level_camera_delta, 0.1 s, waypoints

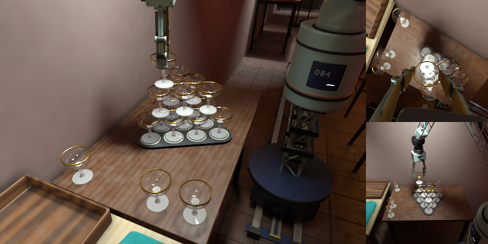R -66 299 818, -1 100 -2, 3 2 100, 87. Base. Camera 647, 0 57 82, 100 0 0

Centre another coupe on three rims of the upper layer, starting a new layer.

R543489593502503498491 B500500500
